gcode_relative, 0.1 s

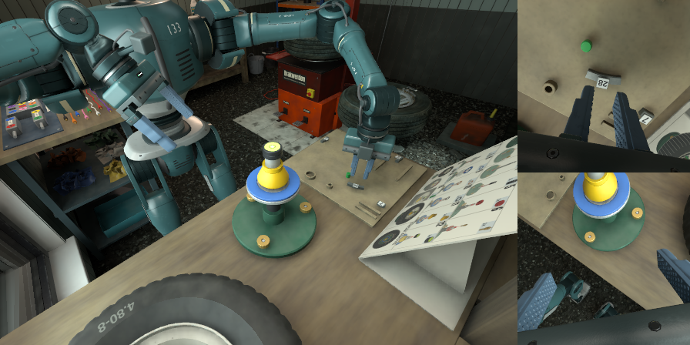R 327 -50 290, 33 43 -84, 78 -63 -1, 110. L 512 344 71, 0 0 -100, 90 44 0, 22. Base. Camera 767 -158 526, -63 41 -66, 59 80 -6

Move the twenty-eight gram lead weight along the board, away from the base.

T2 G91 G1 X-0.7 Y-0.7 Z-8.9
